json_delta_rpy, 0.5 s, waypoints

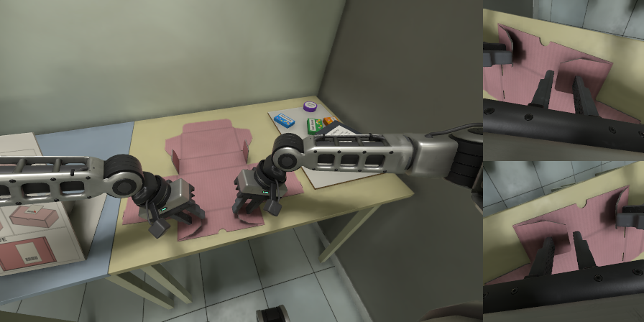R 377 -64 38, -1 44 -90, -2 90 44, 30. L 375 62 39, 1 -44 -90, -2 90 -44, 30. Base. Head -10 47. Camera 119 -14 501, 67 -12 -73, -18 -98 0

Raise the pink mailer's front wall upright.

{"right": {"position": {"x": 1.9, "y": -45.9, "z": 28.7}, "rotation": {"roll": -9.7, "pitch": -0.2, "yaw": 0.0}}, "left": {"position": {"x": -1.3, "y": 46.1, "z": 28.9}, "rotation": {"roll": 9.9, "pitch": 0.0, "yaw": -0.1}}, "base": {"forward": -0.2, "left": 0.0, "turn_left": 0.0}, "head": {"pan": -0.1, "tilt": 0.0}}
